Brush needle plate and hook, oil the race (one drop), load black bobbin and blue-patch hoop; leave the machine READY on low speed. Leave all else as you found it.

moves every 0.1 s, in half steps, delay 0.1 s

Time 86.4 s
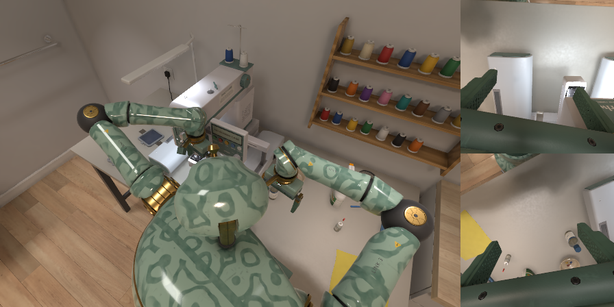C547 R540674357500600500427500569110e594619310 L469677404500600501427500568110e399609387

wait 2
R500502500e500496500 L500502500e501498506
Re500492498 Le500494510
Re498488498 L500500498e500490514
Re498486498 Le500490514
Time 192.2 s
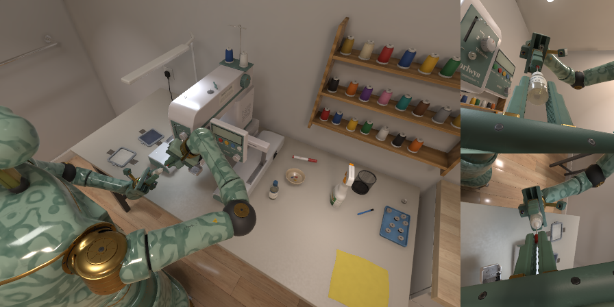C547 R439674395430571510430429510005e504641324 L426687398571430491487500401024e322695404

R496502499
R494504499
R498502498
R502498498
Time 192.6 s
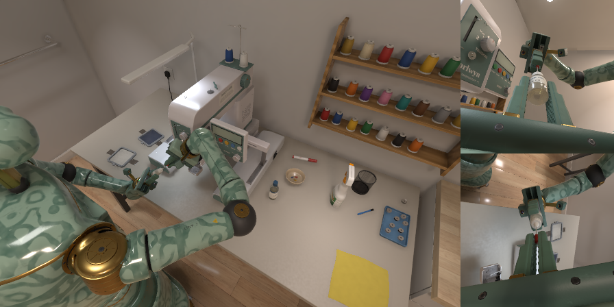C547 R438674395430571510430429510005e504641324 L426687398571430491487500401024e322695404

R502496500
R500498500
R496502501
R494504499
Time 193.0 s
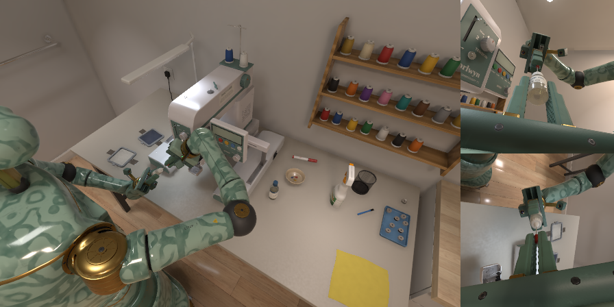C547 R439674395430571510430429510005e504641324 L426687398571430491487500401024e322695404

R498502498
R502498498
R502496500
R500498500
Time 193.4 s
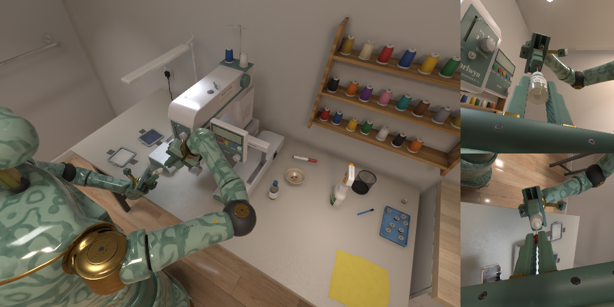C547 R439674395430571510430429510005e504641324 L426687398571430491487500401024e322695404

R496502501
R494504499
R498502498
R502498498
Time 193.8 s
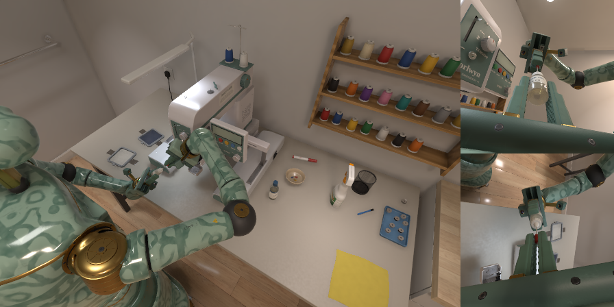C547 R438674395430571510430429510005e504641324 L426687398571430491487500401024e322695404

R502496500
R500498500
R496502501
R494504499
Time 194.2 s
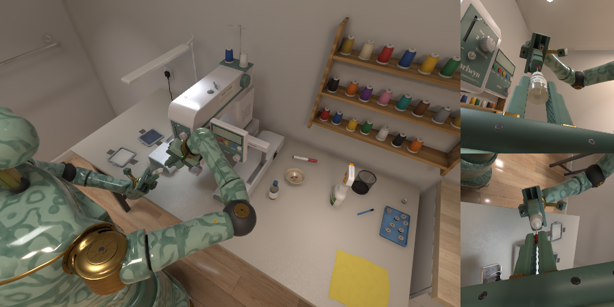C547 R439674396430571510430429510005e504641324 L426687398571430491487500401024e322695404

R498502498
R502498498
hold
R500498500
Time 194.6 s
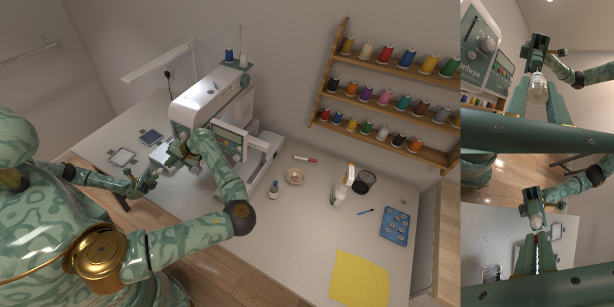C547 R439674395430571510430429510005e504641324 L426687398571430491487500401024e322695404

R496502501
R494504501
R498502498
R502498498
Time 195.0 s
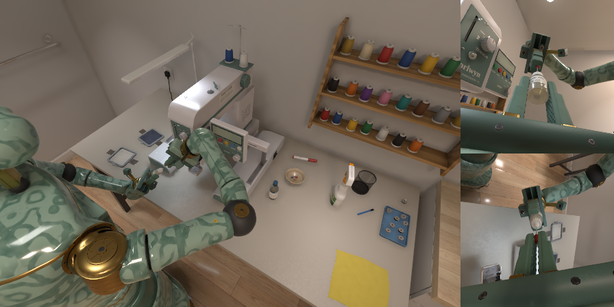C547 R439674395430571510430429510005e504641324 L426687398571430491487500401024e322695404

R502496498
R500498500
R494504501
R488510502
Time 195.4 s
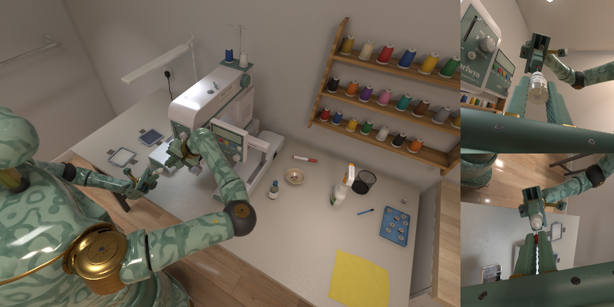C547 R439674396430571510430429510005e504641324 L426687398571430491487500401024e322695404

hold
R491506497
hold
hold
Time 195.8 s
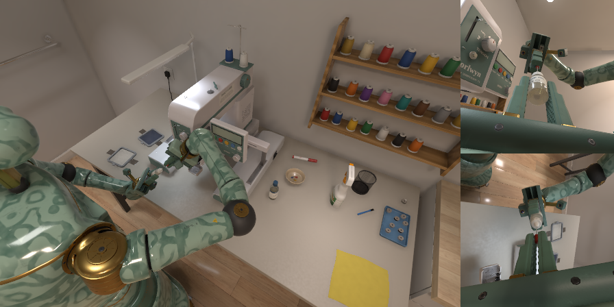C547 R438675396430571510430429510005e504642324 L426688398571430491487500401024e322695404

R498498498
R504492497
R510488498
R514484498
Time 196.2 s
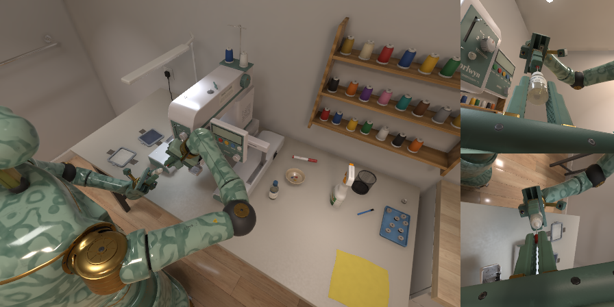C547 R439674395430571510430429510005e504641324 L426687398571430491487500401024e322695404

R514484498
R512486498
R508492499
hold
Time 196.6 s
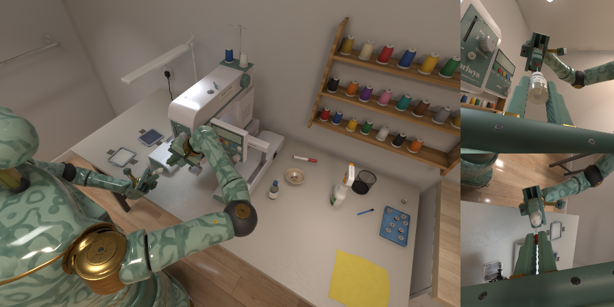C547 R442671395430571510430429510005e505639323 L426687398571430491487500401024e322695404

hold
hold
R494506499
R488512500
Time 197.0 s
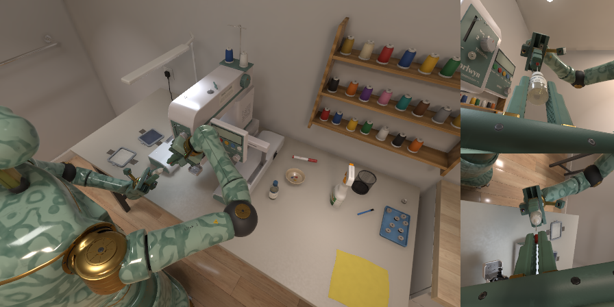C547 R442671395430571510430429510005e505640323 L426687398571430491487500401024e322695404

R486512500
R488510502
hold
hold
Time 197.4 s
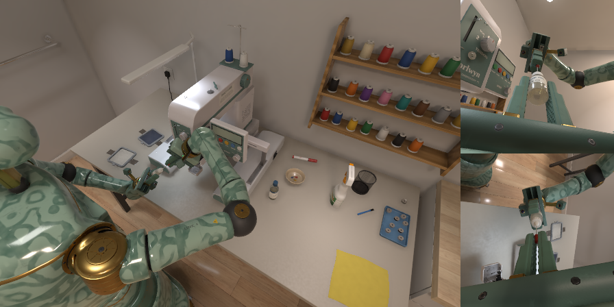C547 R439674396430571510430429510005e504641324 L426687398571430491487500401024e322695404

R500500498
hold
hold
hold
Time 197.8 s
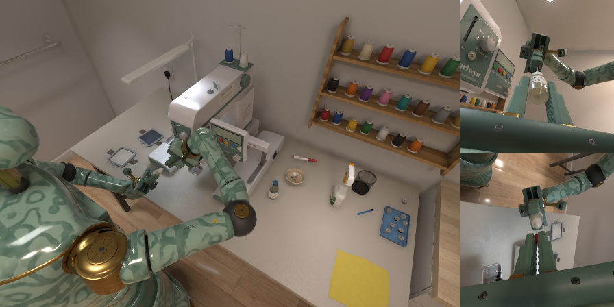C547 R439674395430571510430429510005e504641323 L426687398571430491487500401024e322695404

R498500500
R496502501
R490506502
R486510500
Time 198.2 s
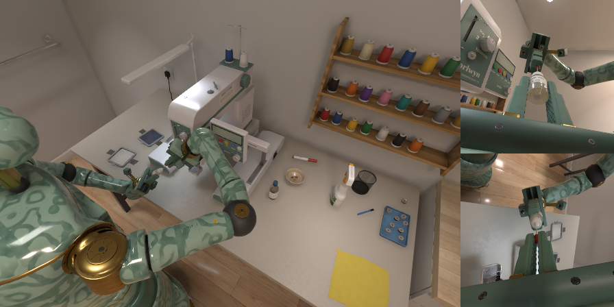C547 R439674396430571510430429510005e504642324 L426687398571430491487500401024e322695404

R488510500
hold
hold
hold
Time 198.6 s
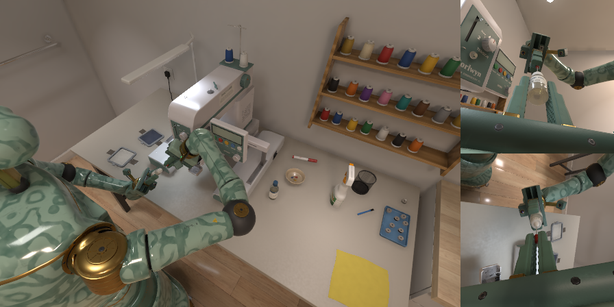C547 R438675396430571510430429510005e504642324 L425688398571430491487500401024e322695404

R500498498
R506492497
R506494497
hold
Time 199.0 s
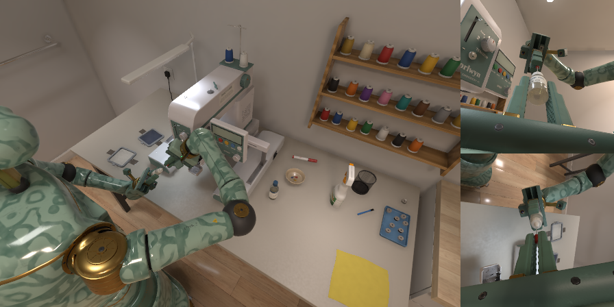C547 R439674395430571510430429510005e504641324 L426687398571430491487500401024e322695404

R496502501
R494504501
R498502500
R502496498
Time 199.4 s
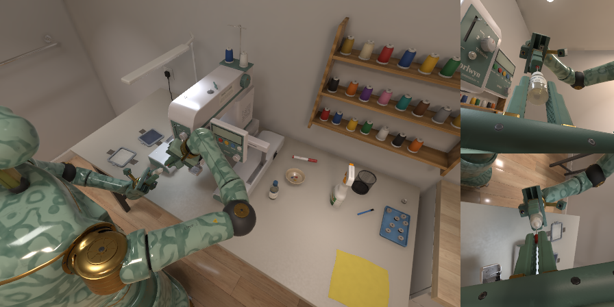C547 R439674396430571510430429510005e504642324 L426687398571430491487500401024e322695404

hold
hold
R496502501
R494506501
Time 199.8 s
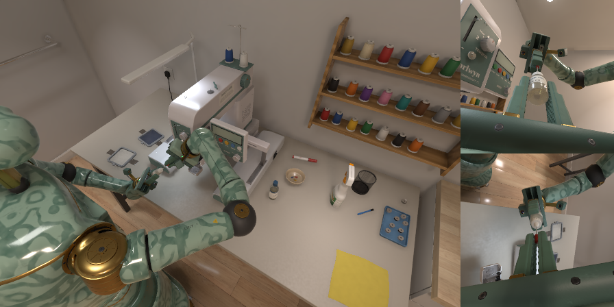C547 R439674396430571510430429510005e504641324 L426687398571430491487500401024e322695404

R498502500
R502496498
hold
hold
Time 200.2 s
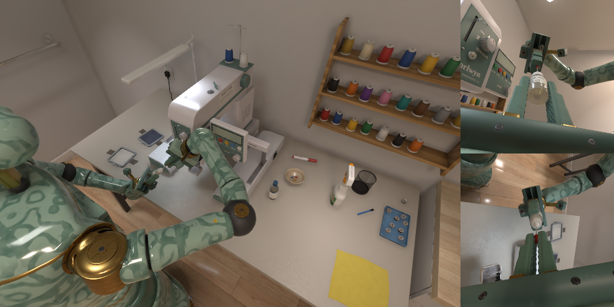C547 R439674396430571510430429510005e504641324 L426687398571430491487500401024e322695404

R496502501
R494506501
R498502500
R502496498
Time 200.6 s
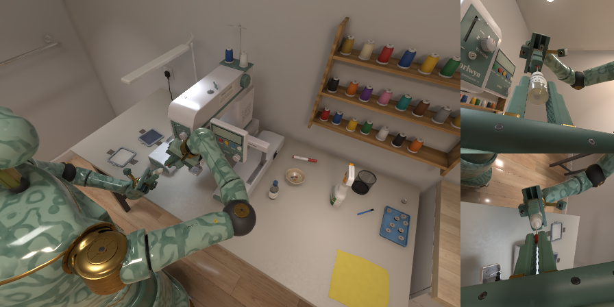C547 R439674396430571510430429510005e504642324 L426687398571430491487500401024e322695404

hold
hold
R496502501
R494506501
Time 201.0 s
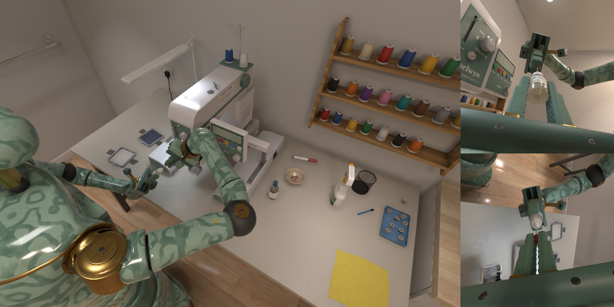C547 R439674396430571510430429510005e504641324 L426687398571430491487500401024e322695404

R498502500
R502498498
R502496498
hold
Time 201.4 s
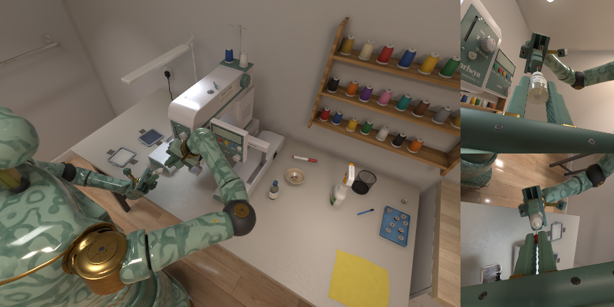C547 R439674395430571510430429510005e504642324 L426687398571430491487500401024e322695404

R496502501
R494506501
R498502500
R502496498
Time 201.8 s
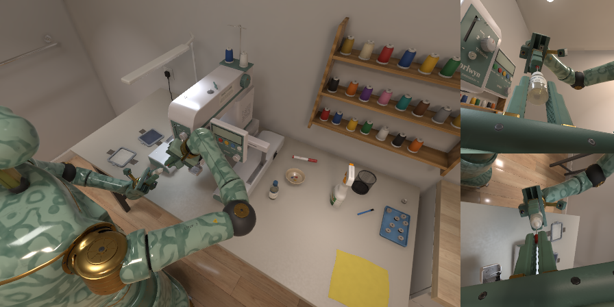C547 R439675396430571510430429510005e504642324 L426687398571430491487500401024e322695404

hold
hold
R496502501e500494502
R494504501
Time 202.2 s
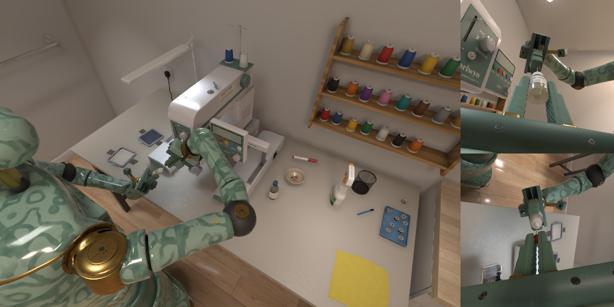C547 R439674396430571510430429510005e504641324 L426687398571430491487500401024e322695404

R498502498
R502498498
hold
R500498500
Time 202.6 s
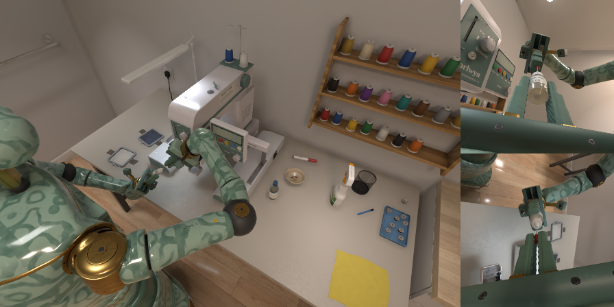C547 R439674396430571510430429510005e504641324 L426687398571430491487500401024e322695404

R496502501
R494504501
R498502498
R502498498
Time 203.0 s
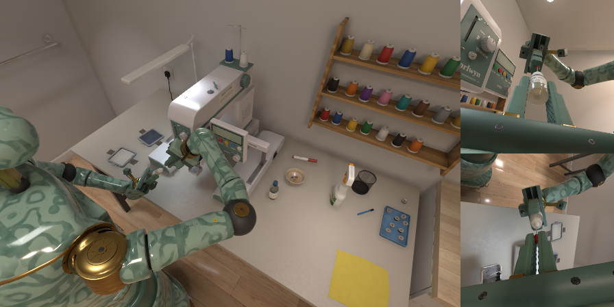C547 R439675396430571510430429510005e504641324 L426687398571430491487500401024e322695404

hold
R500498500
R496502501
R494504501
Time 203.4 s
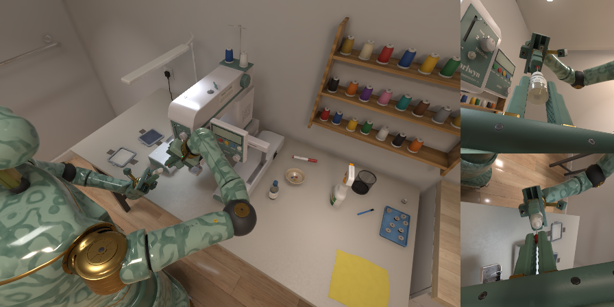C547 R439674396430571510430429510005e504641324 L426687398571430491487500401024e322695404

R496500499
R500498498
R502498498
hold
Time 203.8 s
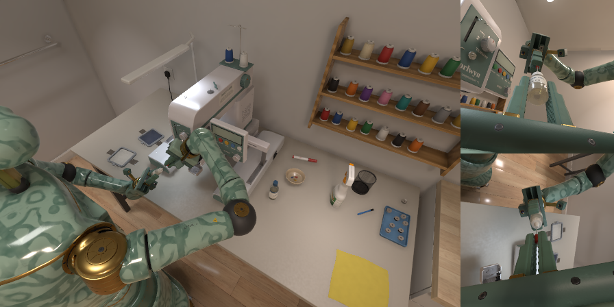C547 R439674396430571510430429510005e504641324 L426687398571430491487500401024e322695404

R494504501
R488508502
R488508500
R492506499
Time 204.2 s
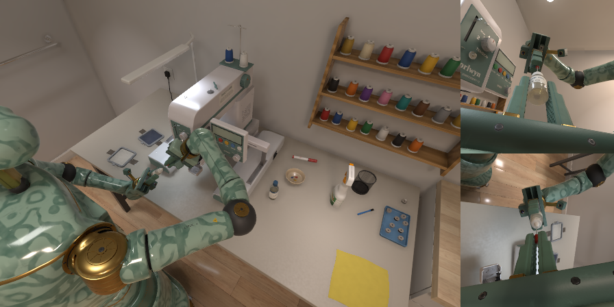C547 R438675396430571510430429510005e504641324 L426688398571430491487500401024e322695404

hold
hold
R500498498
R506492497
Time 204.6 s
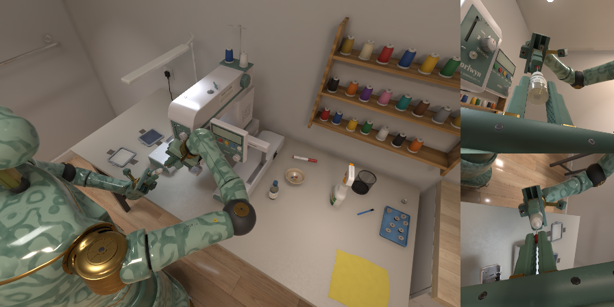C547 R438675396430571510430429510005e504641324 L426687398571430491487500401024e322695404

hold
hold
R496502501
R494504501
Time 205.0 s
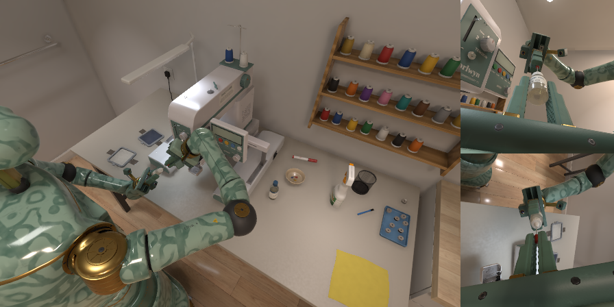C547 R439674396430571510430429510005e504641324 L426687398571430491487500401024e322695404

R498502500
R502498498
R502496498
hold
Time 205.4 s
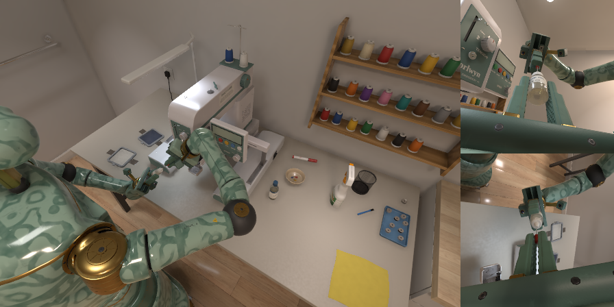C547 R439674396430571510430429510005e504641324 L426687398571430491487500401024e322695404

R496502501
R494504501
R498502498
R502498498
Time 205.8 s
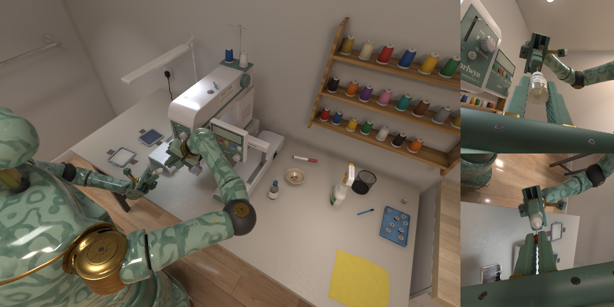C547 R439674396430571510430429510005e504641324 L426687398571430491487500401024e322695404

R502496500
hold
R496502501
R494504499
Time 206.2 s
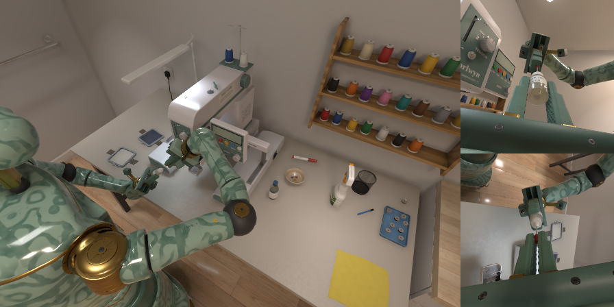C547 R439674396430571510430429510005e504641324 L426687398571430491487500401024e322695404

R498502498
R502498498
hold
hold
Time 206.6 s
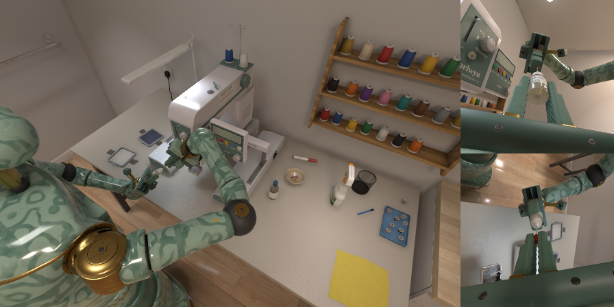C547 R439674396430571510430429510005e504641324 L426687398571430491487500401024e322695404

R496502501
R494504501
R498500498
R502496498
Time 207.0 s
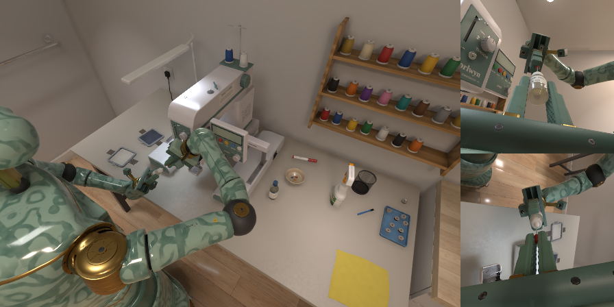C547 R439674396430571510430429510005e504641324 L426687398571430491487500401024e322695404

hold
hold
R496502501
R494504501
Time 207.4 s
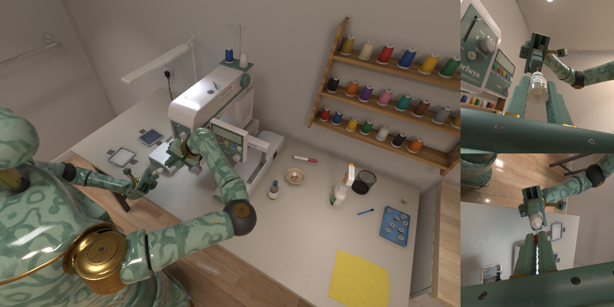C547 R439674396430571510430429510005e504641324 L426687398571430491487500401024e322695404

R498502498
R502498498
hold
hold
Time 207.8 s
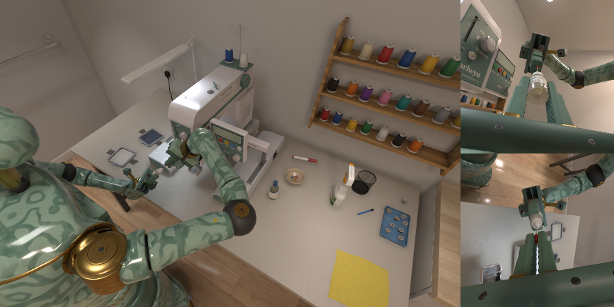C547 R439674396430571510430429510005e504641324 L426687398571430491487500401024e322695404

R496502501
R494504501
R498502498
R502498498
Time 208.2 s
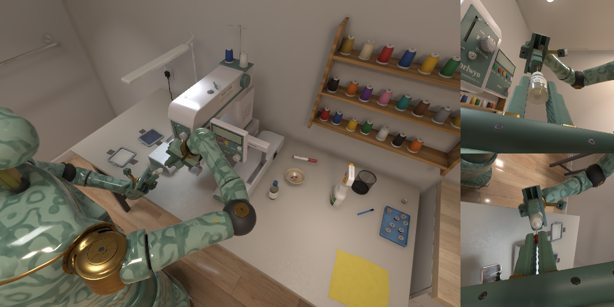C547 R439674396430571510430429510005e504641324 L426687398571430491487500401024e322695404

R502496500
R500498500
R496502499
R494504499
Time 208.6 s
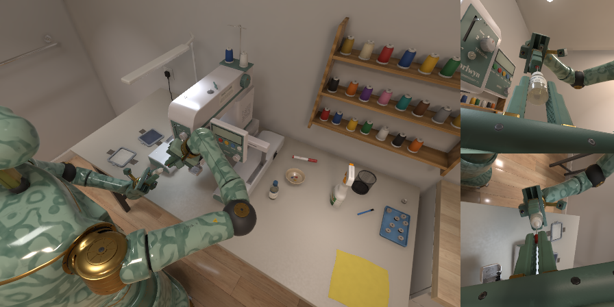C547 R439674396430571510430429510005e504641324 L426687398571430491487500401024e322695404

R498502500
R502498500
hold
R500498498
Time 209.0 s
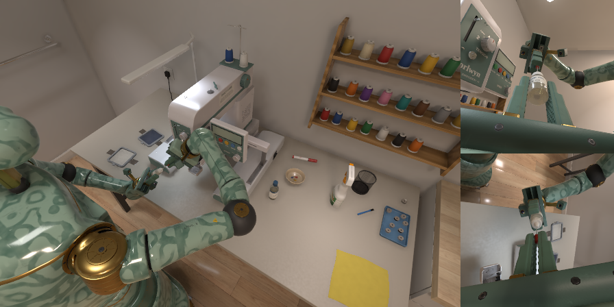C547 R439674396430571510430429510005e504641324 L426687398571430491487500401024e322695404

R496502499
R494504501
R498500500
R502496498
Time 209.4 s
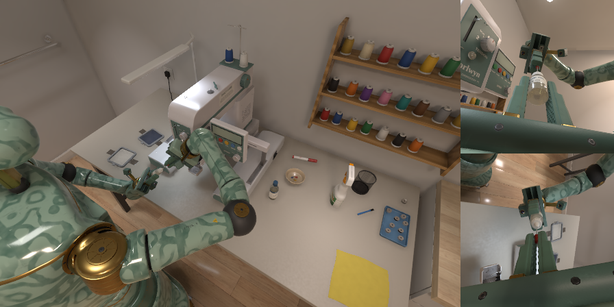C547 R438675396430571510430429510005e504641324 L426687398571430491487500401024e322695404

hold
hold
R494504501
R488510502
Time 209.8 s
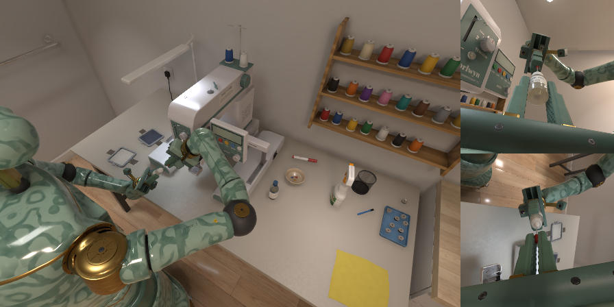C547 R439674396430571510430429510005e504641324 L426687398571430491487500401024e322695404

hold
hold
hold
R490508500
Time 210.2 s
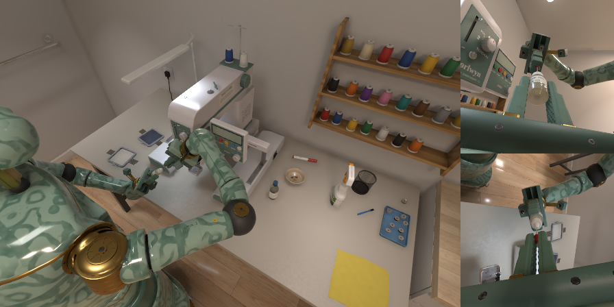C547 R438675396430571510430429510005e504641324 L426687398571430491487500401024e322695404

R484512500
R482514501
R482512503
hold
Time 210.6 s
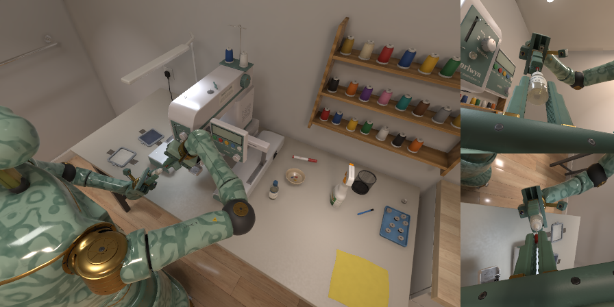C547 R436677396430571510430429510005e503642325 L426688398571430491487500401024e322695404

R490508500
hold
hold
R498498498
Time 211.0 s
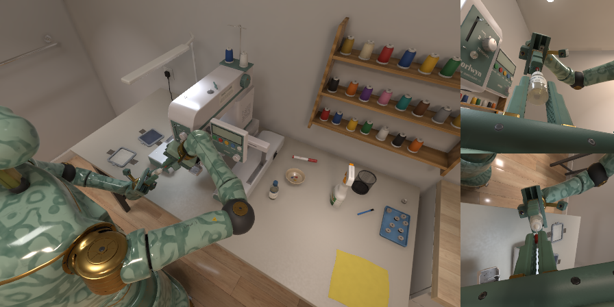C547 R436677396430571510430430510005e503643325 L425688398571430491487500401024e321695404

R502494498
R502494498
hold
hold
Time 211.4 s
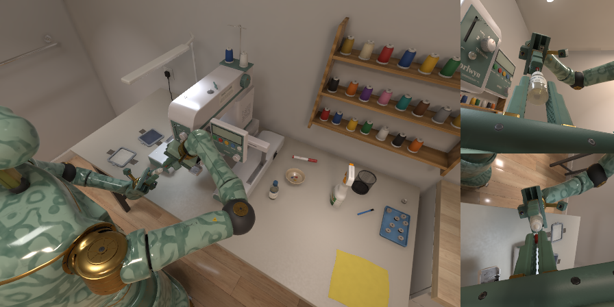C547 R436676396430571510430429510005e504642325 L426687398571430491487500401024e322695404

R498500500
L502498498500500502512
hold
L500500500
